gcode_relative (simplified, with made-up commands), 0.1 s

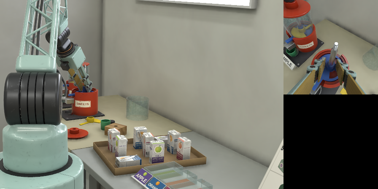R 959 445 143, 59 -4 -81, -7 -100 0, 38. Base. Camera -869 -736 625, 88 41 -23, 43 -90 3

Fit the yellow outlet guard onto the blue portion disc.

G91 G1 X-11.3 Y0.2 Z14.5 A0.0 B0.0 C-0.2 S56.3
